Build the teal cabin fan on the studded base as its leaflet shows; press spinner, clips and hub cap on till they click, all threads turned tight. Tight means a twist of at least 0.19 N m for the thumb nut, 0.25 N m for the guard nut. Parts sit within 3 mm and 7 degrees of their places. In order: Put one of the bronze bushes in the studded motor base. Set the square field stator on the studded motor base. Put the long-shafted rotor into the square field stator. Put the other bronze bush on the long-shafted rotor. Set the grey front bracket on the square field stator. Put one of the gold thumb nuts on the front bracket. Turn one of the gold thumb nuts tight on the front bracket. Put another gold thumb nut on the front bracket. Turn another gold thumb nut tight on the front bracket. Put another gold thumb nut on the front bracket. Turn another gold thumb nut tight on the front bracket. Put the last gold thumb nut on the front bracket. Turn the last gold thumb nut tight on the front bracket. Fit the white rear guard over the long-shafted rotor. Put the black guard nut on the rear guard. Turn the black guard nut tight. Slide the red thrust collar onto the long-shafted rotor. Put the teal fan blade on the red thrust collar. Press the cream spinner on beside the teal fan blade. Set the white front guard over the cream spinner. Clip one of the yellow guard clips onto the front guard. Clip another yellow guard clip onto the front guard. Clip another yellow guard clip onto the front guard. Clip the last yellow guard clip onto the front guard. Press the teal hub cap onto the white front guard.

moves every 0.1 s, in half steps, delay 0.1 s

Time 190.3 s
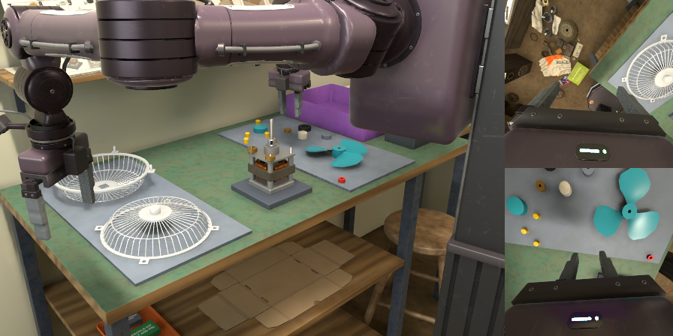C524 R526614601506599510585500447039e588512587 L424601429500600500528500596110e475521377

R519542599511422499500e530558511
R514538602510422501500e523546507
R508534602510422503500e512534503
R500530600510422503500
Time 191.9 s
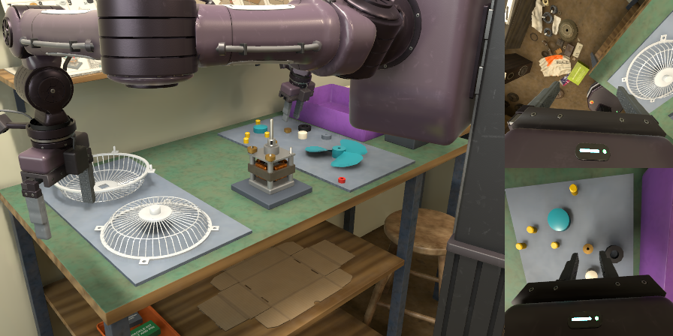C524 R528633647483597520577501564039e591530589 L424601429500600500528500596110e475521377

R494538505
R492542506500498500500
R494536507
R497526503
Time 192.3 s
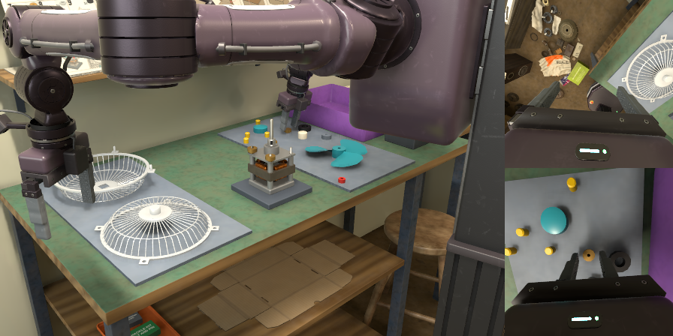C524 R526642649483597519576501565039e585536588 L424601429500600500528500596110e475521377

R500512500
hold
hold
R502500499502500501461
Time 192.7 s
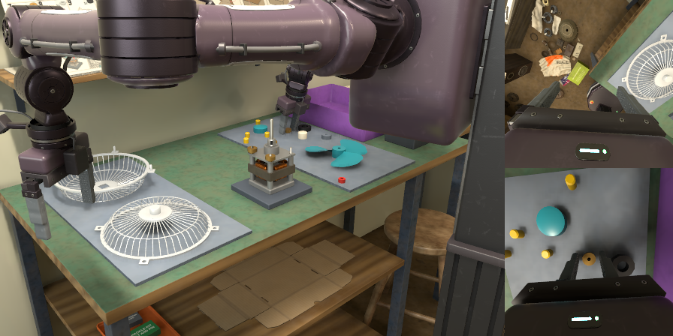C524 R526644649483597519576500565039e582539587 L424601429500600500528500596110e475521377

hold
hold
hold
hold
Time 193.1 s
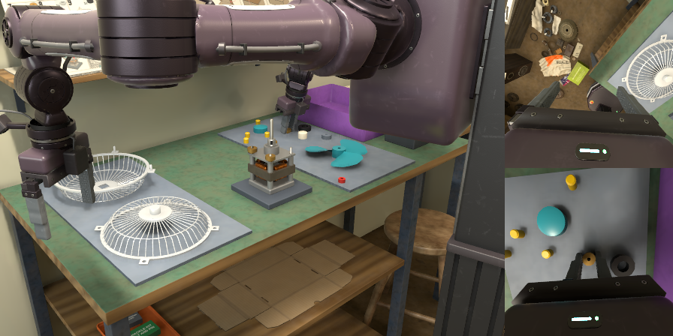C524 R526644649483596520576500565023e583539587 L424601429500600500528500596110e475521377

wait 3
R504486501
R504470495
R501456469
R501448438498498499500
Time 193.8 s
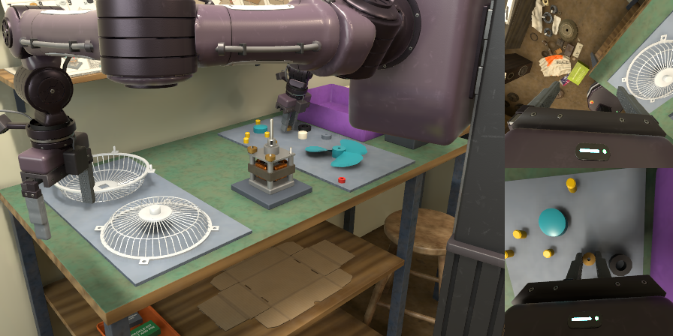C524 R526641649483596520576500565023e584536588 L424601429500600500528500596110e475521377

R499444416498496499500
R499446404500496500500
R500450400500494500500
R498452399498494499500e532472499
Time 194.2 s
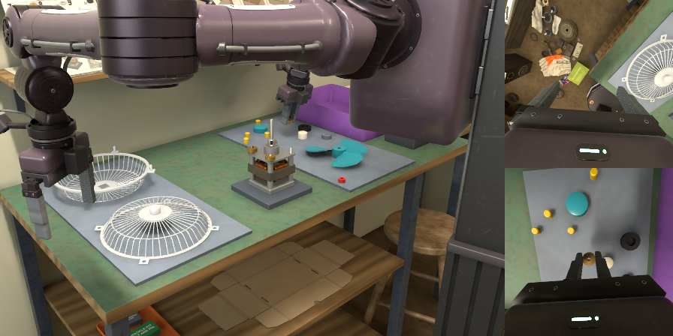C524 R525630632482596520575500567023e598528590 L424601429500600500528500596110e475521377

R498452401498494499500
R498452401498494499500
R496454399498496499500
R496454399498496499500
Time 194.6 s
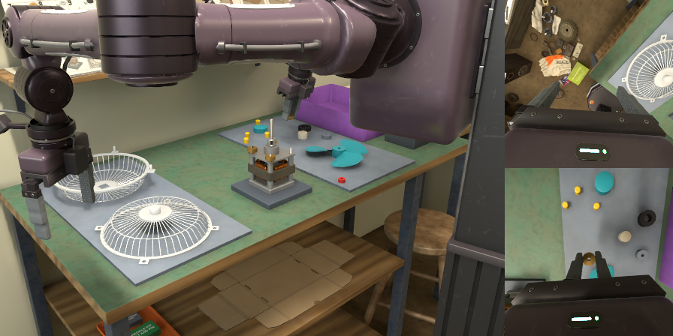C524 R524619610481596519571500570023e606523589 L424601429500600500528500596110e475520377

R496450401498494499500
R495450403498494499500
R493452402e467476499
R492456400499498498500e456474500
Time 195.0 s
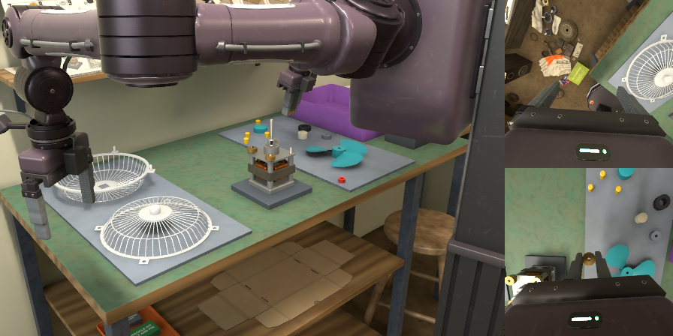C524 R523608588480596518568501573023e607520589 L424601429500600500528500596110e475520377

R495462396e449474498
R497474395e443476496
R504492395500500500500e432472491
R508510394e423470486
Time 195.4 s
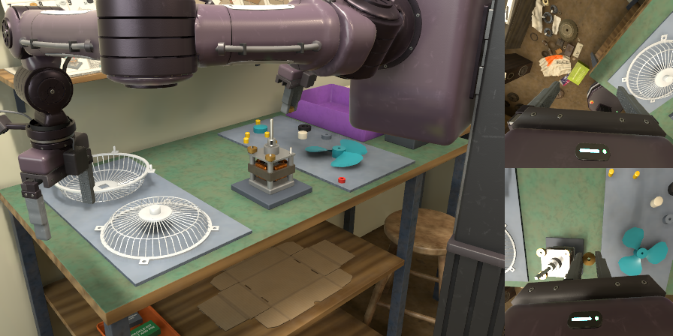C524 R521600566481597518568500573023e596514588 L424601429500600500528500596110e475521377

R513526404e420486483
R513532420
R511530447
R508524473
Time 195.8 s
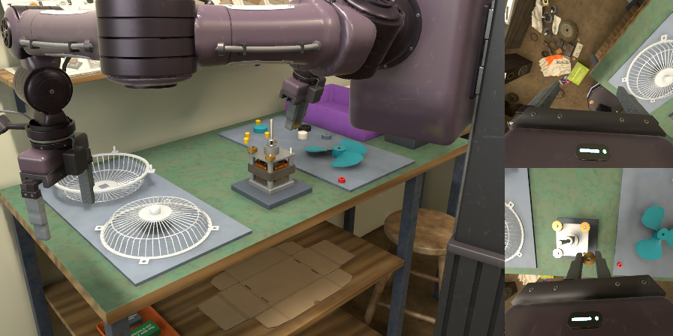C524 R523605544481596518568500574023e579511585 L424601429500600500528500596110e475520377

R505514489
hold
hold
hold
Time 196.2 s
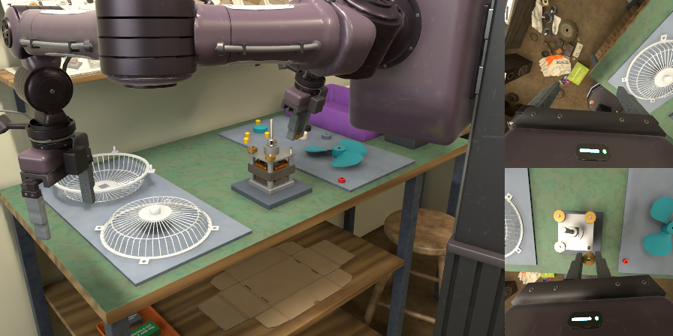C524 R524608541481597517568500574023e575512584 L424601429500600500528500596110e475520377

R496504505
R490510512
R490514514
R493512510
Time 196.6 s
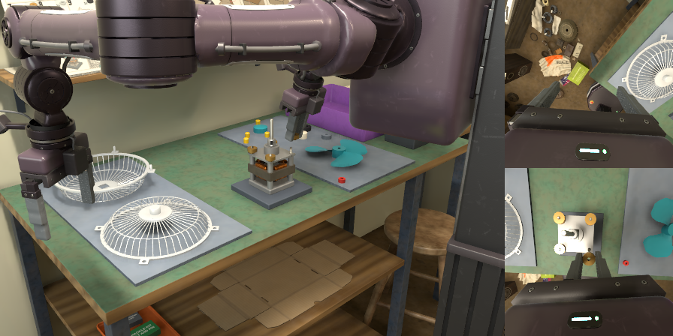C524 R522610542481597518568500574023e575513584 L424601429500600500528500596110e475520377

R498510506
R502508501
R502506499
R502506501
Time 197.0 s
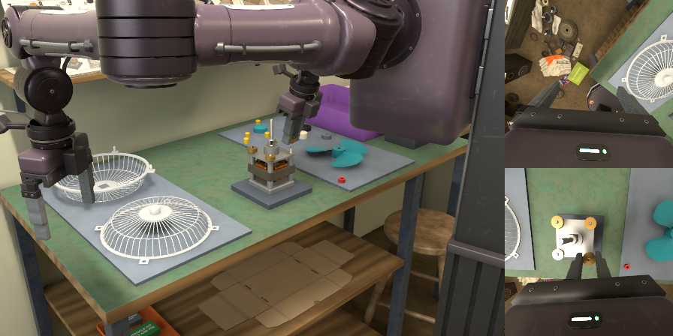C524 R521612543481597517568500574023e575515585 L424601429500600500528500596110e475520377

R502510501
R502512501
R504512501
R504510501
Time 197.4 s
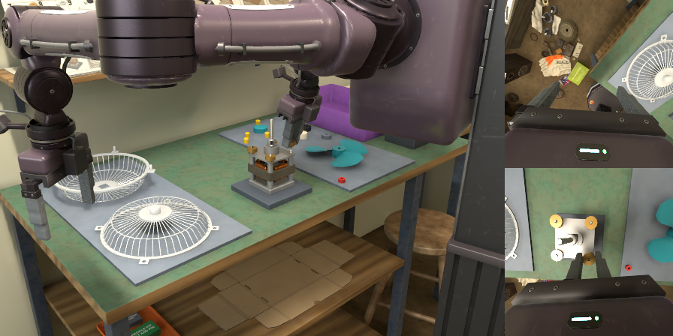C524 R521615543481597517568500574023e574516584 L424601429500600500528500596110e475520377

hold
R502500501
hold
hold
R502504501
